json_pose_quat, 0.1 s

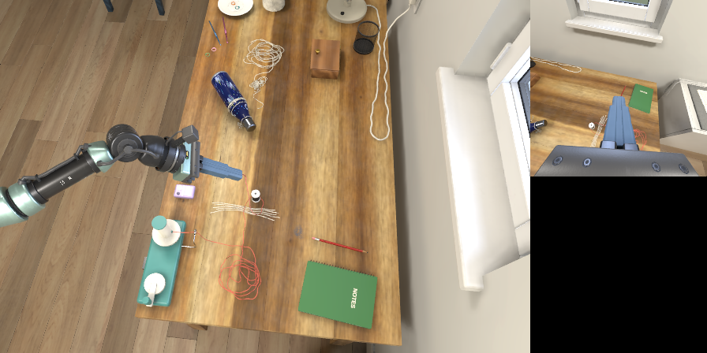R 494 382 1182, 47 64 -61, 80 -59 0, 0. Camera 839 192 1954, -35 27 -90, 63 78 -1
{"arm": {"position": [0.494, 0.382, 1.182], "rotation": [0.198, -0.801, -0.405, -0.394], "gripper": 0.000}}

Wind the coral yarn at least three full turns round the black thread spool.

{"arm": {"position": [0.445, 0.361, 1.175], "rotation": [0.201, -0.800, -0.403, -0.396]}}
